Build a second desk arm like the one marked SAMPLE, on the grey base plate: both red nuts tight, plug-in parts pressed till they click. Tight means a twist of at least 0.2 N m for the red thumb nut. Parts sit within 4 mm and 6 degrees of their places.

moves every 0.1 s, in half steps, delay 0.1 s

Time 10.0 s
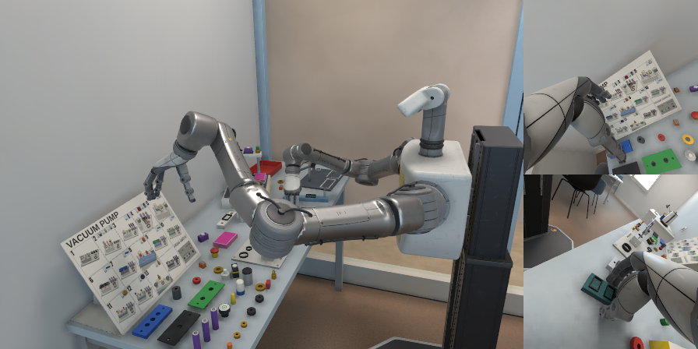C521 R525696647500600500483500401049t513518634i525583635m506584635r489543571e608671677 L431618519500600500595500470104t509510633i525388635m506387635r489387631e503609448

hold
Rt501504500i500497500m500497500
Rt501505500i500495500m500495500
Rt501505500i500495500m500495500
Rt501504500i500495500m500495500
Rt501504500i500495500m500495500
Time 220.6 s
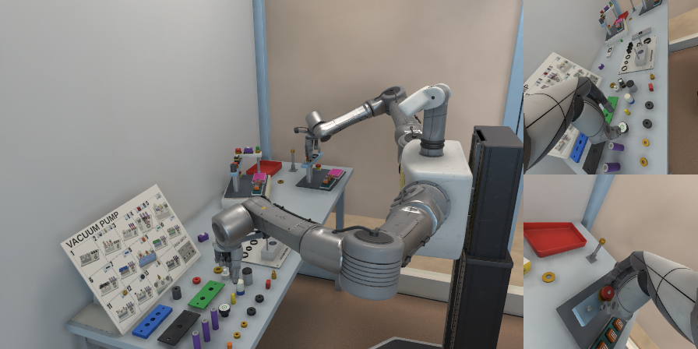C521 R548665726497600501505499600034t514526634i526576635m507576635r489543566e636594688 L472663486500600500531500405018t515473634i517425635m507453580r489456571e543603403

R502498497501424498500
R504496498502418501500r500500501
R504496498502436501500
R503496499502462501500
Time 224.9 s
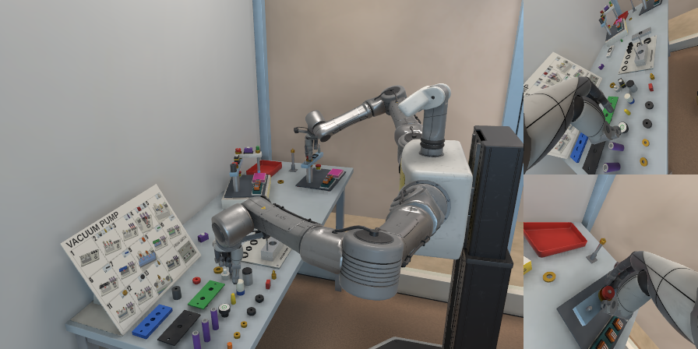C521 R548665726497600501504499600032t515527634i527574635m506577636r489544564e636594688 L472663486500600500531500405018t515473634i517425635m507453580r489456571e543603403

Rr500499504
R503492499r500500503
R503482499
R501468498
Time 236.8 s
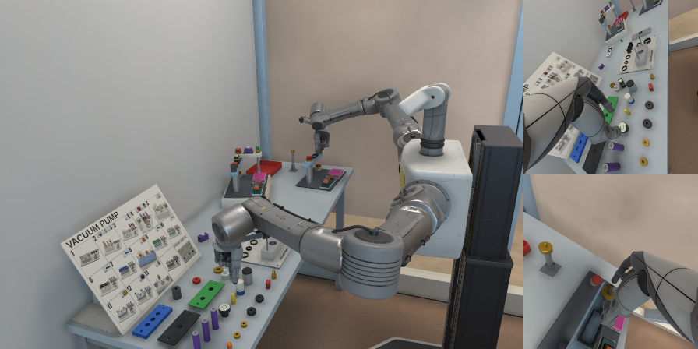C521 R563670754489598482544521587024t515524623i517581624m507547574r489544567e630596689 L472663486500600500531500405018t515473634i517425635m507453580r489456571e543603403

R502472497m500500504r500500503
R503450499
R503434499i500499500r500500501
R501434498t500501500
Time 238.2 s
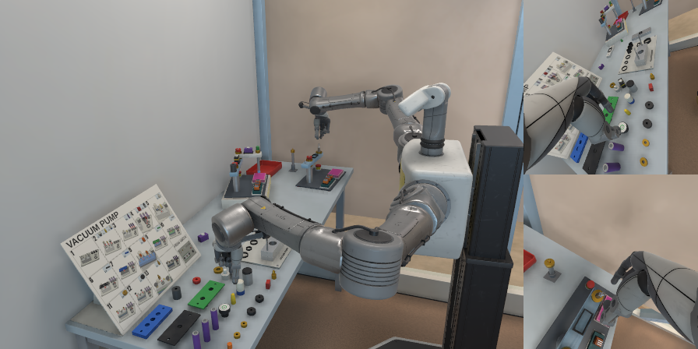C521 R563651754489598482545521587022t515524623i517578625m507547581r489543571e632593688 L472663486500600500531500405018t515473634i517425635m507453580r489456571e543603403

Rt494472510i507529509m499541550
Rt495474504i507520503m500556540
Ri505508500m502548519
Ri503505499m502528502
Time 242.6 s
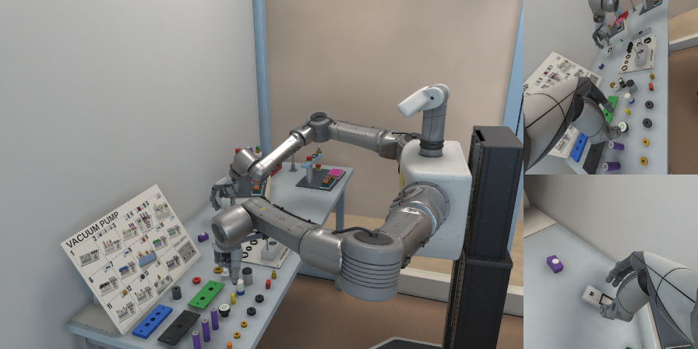C521 R451682625502600500408502540046t514520634i525582635m507582635r489543571e553610657 L472663485500600500531500405018t515473634i517425635m507453580r489456571e543603403

R489524488
R496512495501498503500
R499506497
hold
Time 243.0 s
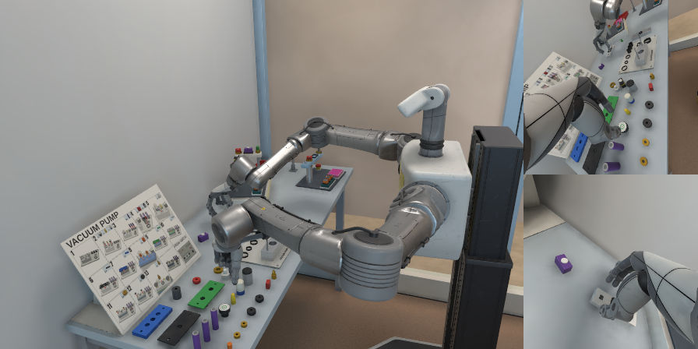C521 R449687622501600500407501536046t514520634i525582635m507582635r489543571e551614654 L472663485500600500531500405018t515473634i517425635m507453580r489456571e543603403

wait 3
R503498502
R505498503
hold
R503498502
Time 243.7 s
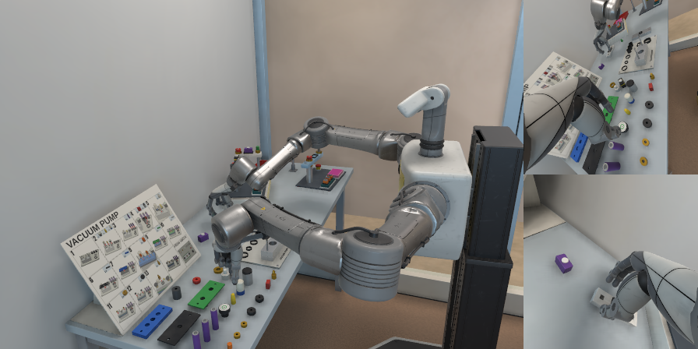C521 R449687622501600500407500536046t514520634i525582635m507582635r489543571e551615654 L472663485500600500531500405018t515473634i517425635m507453580r489456571e543603403

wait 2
R503508502
R503520502499498502500e498514499
R503534502e497520498
R503540502e495526494
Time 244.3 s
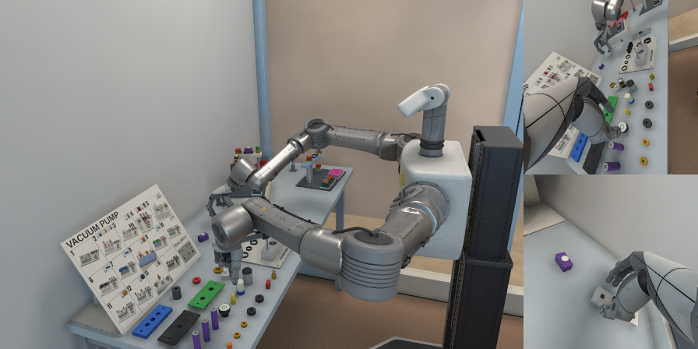C521 R449689622500600500407500536046t514520634i525582635m507582635r489543571e551616654 L472663485500600500531500405018t515473634i517425635m507453580r489456571e543603403

R502534501e493526493
R502520501
R503508502
hold
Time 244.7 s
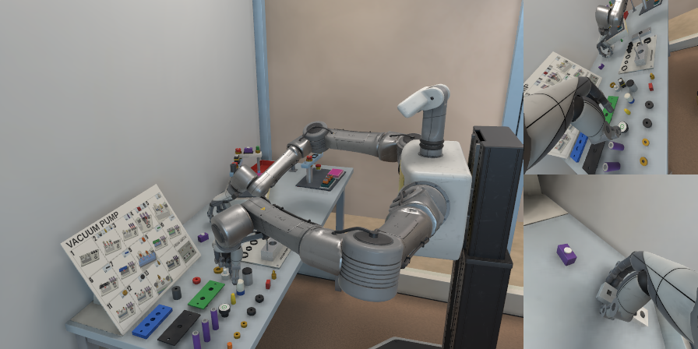C521 R449696623500600500407500536046t514520634i525582635m507582635r489543571e550620654 L472663485500600500531500405018t515473634i517425635m507453580r489456571e543603403

hold
hold
Rt500502500i500498500m500498500
Rt501505500i500495500m500495500
hold
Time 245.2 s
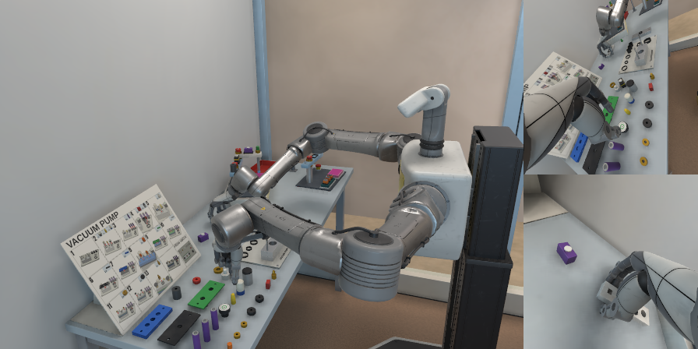C521 R449697623500600500407500536044t514521634i525580635m507581635r489543571e550620654 L472663485500600500531500405018t515473634i517425635m507453580r489456571e543603403

Rt501504500i500495500m500495500
Rt501503500i500495500m500495500
Rt501503500i500495500m500495500
Rt501503500i500495500m500495500
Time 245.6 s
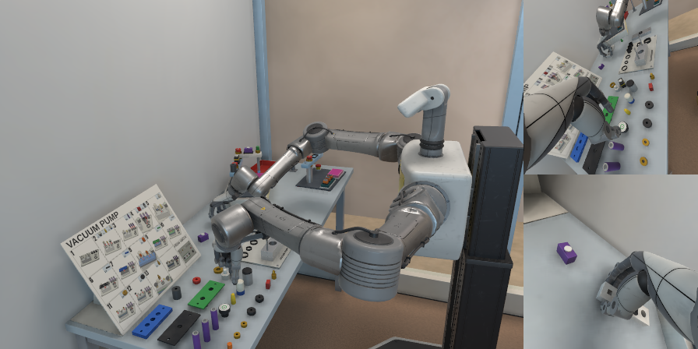C521 R449697623500600500407500536033t514525634i526574635m507574635r489543571e550620654 L472663485500600500531500405018t515473634i517425635m507453580r489456571e543603403

Rt500505499i500497499m500497499
Rt502520495i499491498m500492497r500500497
Rt503534488i498485495m499486493
R503496499t504537486i498483494m499483493r500500497
R502484501t504537486i497481493m499481492r500500497
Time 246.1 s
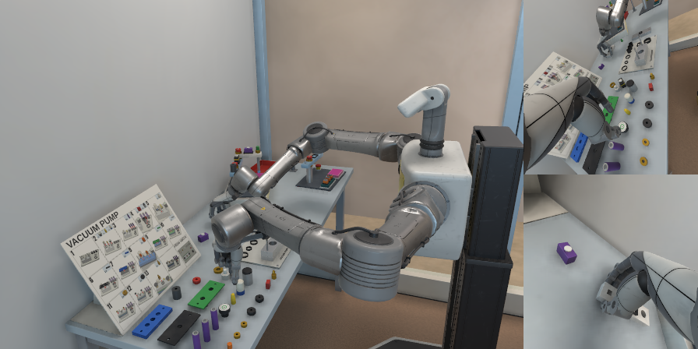C521 R449697623500600500407500536029t515527634i526572635m507572635r489543570e550620654 L472663485500600500531500405018t515473634i517425635m507453580r489456571e543603403

R507468505t504536486r500500497
R520448521500508500500t504536486r500500497
R534434538500514500500t504537486i498481494m499482493r500500497
R549426556500520500500t504537486r500501497e537446538
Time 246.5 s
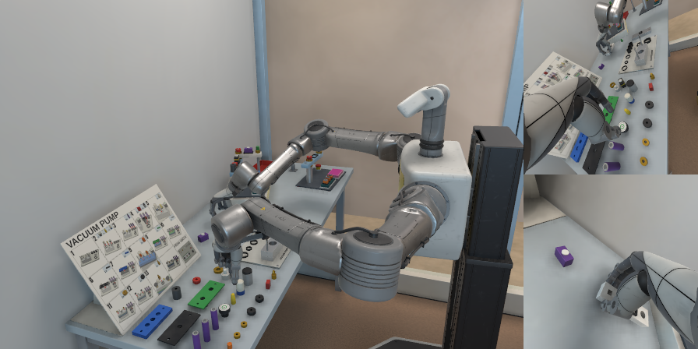C521 R450691624500600500407500537028t515528634i525572635m507572635r489543566e552617656 L472663485500600500531500405018t515473634i517425635m507453580r489456571e543603403

R559426566501524498500t504537485r500501497
R563426571501526498500t504537486
R565428572501528498500t503537486m500482492r500501498
R567432576501528498500t503536486
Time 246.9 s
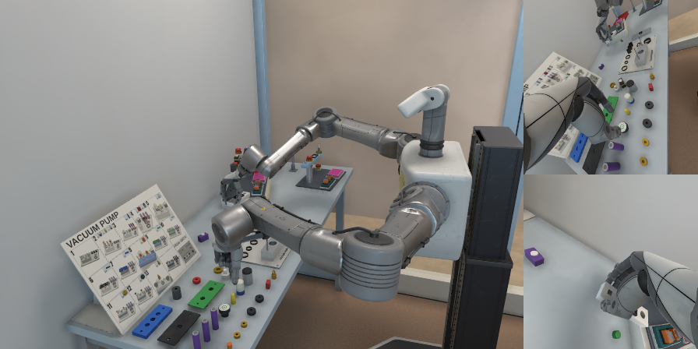C521 R461676637499600500415499552028t515528634i525572635m506572635r489544562e562606665 L472663485500600500531500405018t515473634i517425635m507453580r489456571e543604403

R567438578499528497500t503536486r500501499e554460535
R569446580499526497500t503537486r500502499e559460534
R574454583499524497500t503537486e562468533
R574468586501530498500t503537486e562478531
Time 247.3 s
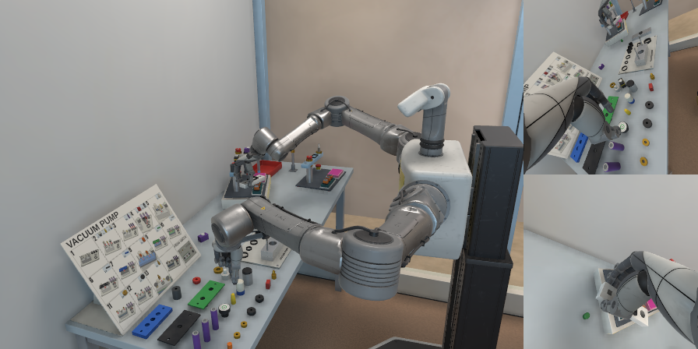C521 R475664652499600500427500568028t515528634i525571635m507572635r489546560e575598674 L472663485500600500531500405018t515473634i517425635m507453580r489456571e543603403

R575476589501538498500t503537486
R578484588501538496500t503537486
R579486589501536496500t503537486
R578488591499534497500t503537486
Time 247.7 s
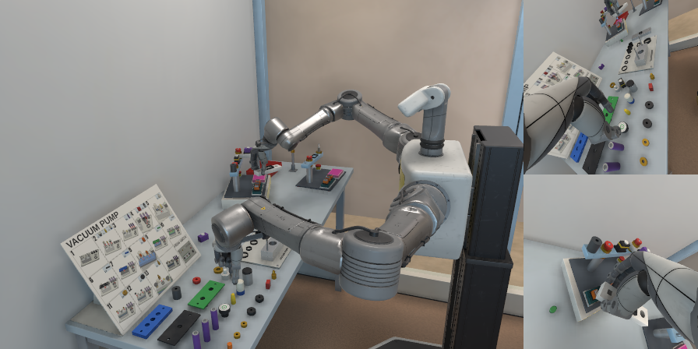C521 R490659670500600500445500583028t515528634i525571635m507572635r489547560e589594681 L472663486500600500531500405018t515473634i517425635m507453580r489456571e543603403

R578488591501534498500t503537486e558492518
R579488589501534498500t503537486e556490514
R578486588501532498500t503537486e554492513
R578486588499532497500t503537486i498482494
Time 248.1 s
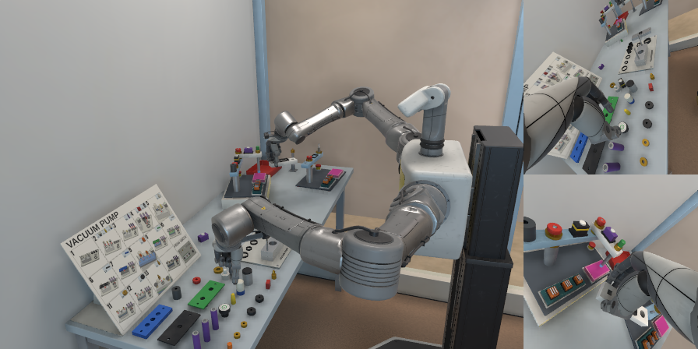C521 R506656689501600500466500594028t515528634i525571635m507572635r489547560e602592685 L472663486500600500531500405018t515473634i517425635m507453580r489456571e543603403

R578488588499534497500t503537486
R578488588501534498500t503537486
R578486588501534498500t503537486
R578486588501534498500t503537486
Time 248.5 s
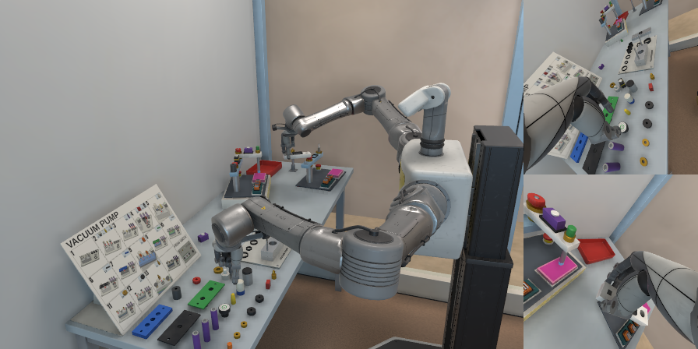C521 R522654707501600499490501599028t515528634i526571635m507572635r489547560e615592687 L472663486500600500531500405018t515473634i517425635m507453580r489456571e543603403

R577488585501532498500t503537485e533496501
R576488587502532497500t503537485
R576486587501534498500t503537486
R577488585501534498500t503537486
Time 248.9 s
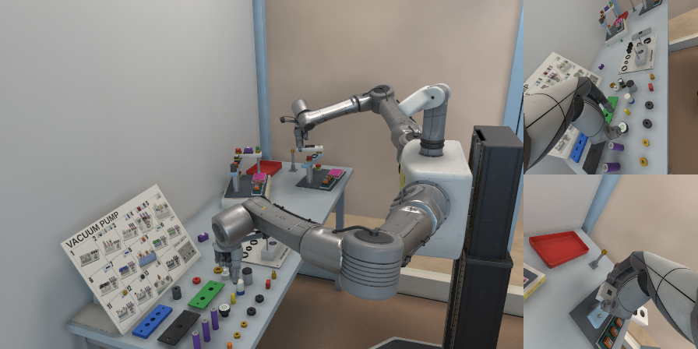C521 R539652726502600499514501599028t515528634i526571635m507572635r489547560e623592688 L472663486500600500531500405018t515473634i517425635m507453580r489456571e543603403

R577488585501534498500t503536486
R572490582501532498500t503537486
R565492575501528498500t503537486
R554500559501522498500t503537485
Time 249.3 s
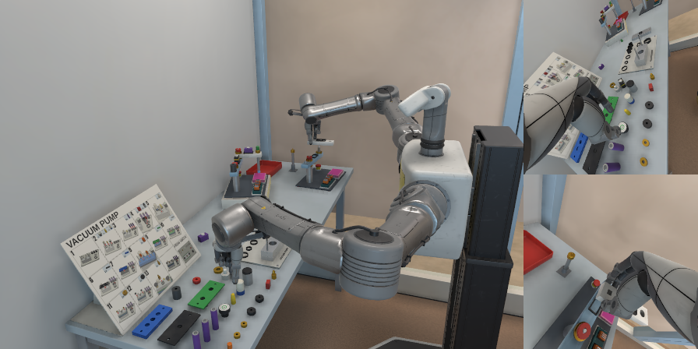C521 R554650744502600498537501593028t515528634i526571635m507572635r489547560e628593688 L472663486500600500531500405018t515473634i517425635m507453580r489456571e543603403

R542506544503516499500t503537485e494500501
R524512524503508499500t503537486
R509512508t504537486
R503510499501500498500t504537486
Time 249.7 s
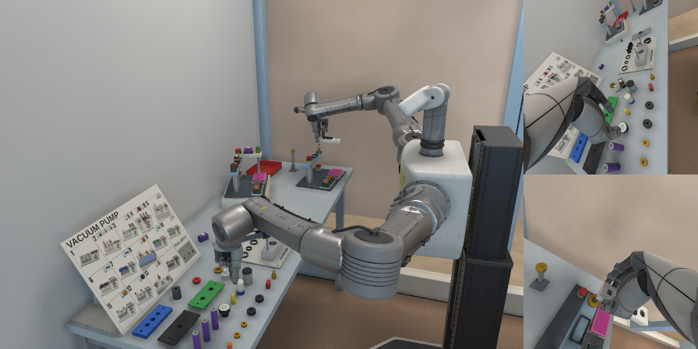C521 R563651754502600498548501588028t515528634i526571635m507572635r489547560e629593688 L472663486500600500531500405018t515473634i517425635m507453580r489456571e543603403

Rt504537486
Rt504537486
R501498498t504537486
Rt504537486
Rt504537485
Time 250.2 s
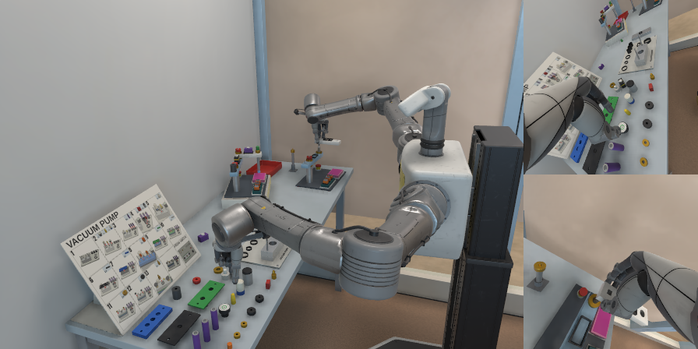C521 R563653754503600498549500587028t515528634i526571635m507572635r489547560e628594688 L472663486500600500531500405018t515473634i517425635m507453580r489456571e543603403

Rt504537485
Rt504537486
R501496496t504537486
R499496494t504537486
Rt504537485
Rt504537485
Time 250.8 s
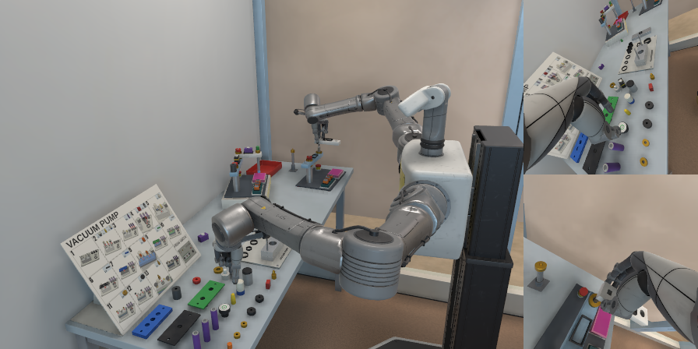C521 R563653754503600498548500587028t515528634i526571635m507572635r489547560e628594688 L472663486500600500531500405018t515473634i517425635m507453580r489456571e543603403

Rt504537486
Rt504537486
R503500499500502500500t504537485
R503504499500504500500t504537485
R503508499500504500500t504537485
R503510499t504537485
R503510499t504537486
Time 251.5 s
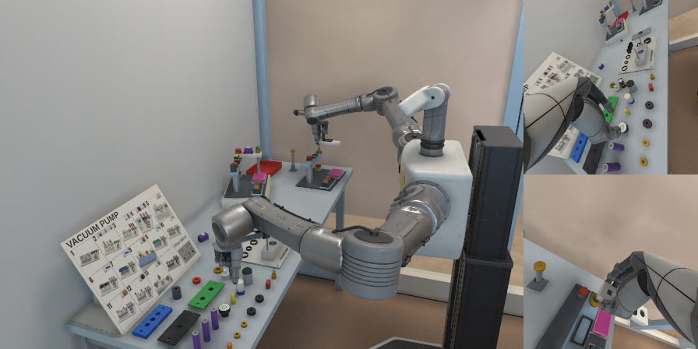C521 R563654754503600498550500586028t515528634i526571635m507572635r489547560e628594689 L472663486500600500531500405018t515473634i517425635m507453580r489456571e543603403

R501512498t504537486
R502510497t504537485
Rt504537485
Rt504537485
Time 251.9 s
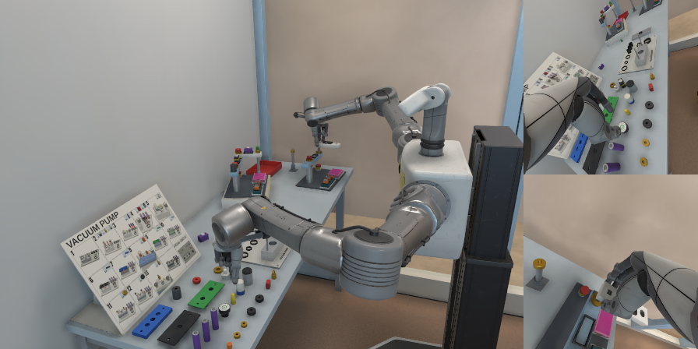C521 R563657754503600498550500586028t515528634i526571635m507572635r489547560e627595689 L472663486500600500531500405018t515473634i517425635m507453580r489456571e543603403

R501496498t504537485
Rt504537485
R501500498t504537485
R501506498t504537485
R501510498t504537485
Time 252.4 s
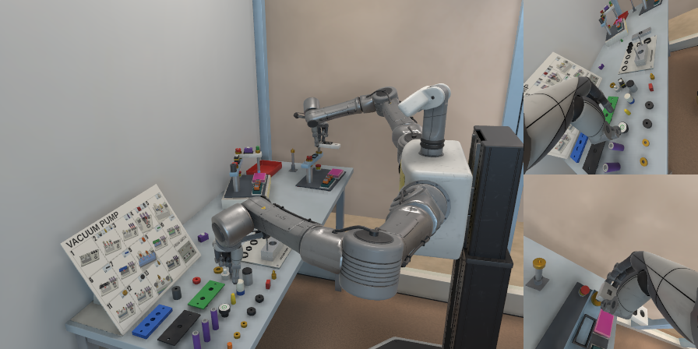C521 R563658754503600498550500586028t515528634i526571635m507572635r489547560e628595689 L472663486500600500531500405018t515473634i517425635m507453580r489456571e543603403

R501512498t504537485
R501514498t504537485
R502522497t504536486
R502524497t504536486
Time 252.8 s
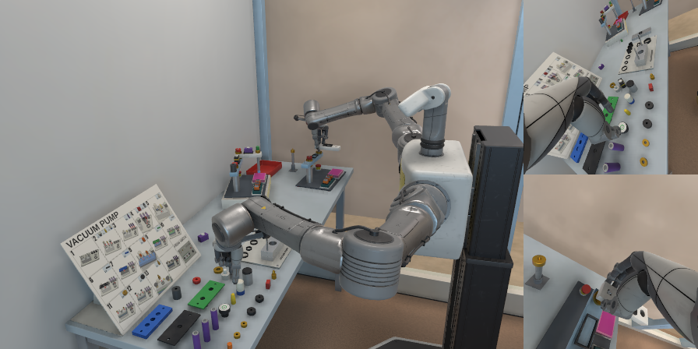C521 R563661754503600498550500586028t515528634i526572635m507572635r489547560e627596689 L472663486500600500531500405018t515473634i517425635m507453580r489456571e543603403

R501518498t504536485
R499510497t504536485
Rt504536485
Rt504536486
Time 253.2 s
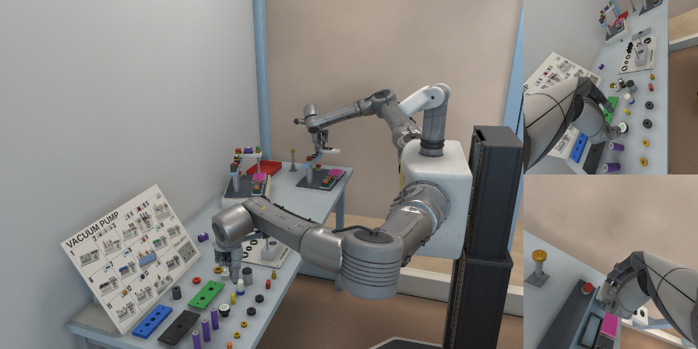C521 R563665754503600498550500586028t515528634i526572635m508572635r489547560e627597689 L472663486500600500531500405018t515473634i517425635m507453580r489456571e543603403

Rt504536486m498481491
Rt504536486
Rt502519495i498490498m499490497
Rt500500499i500499500m501500500
Rt500499500i501500500m501500500
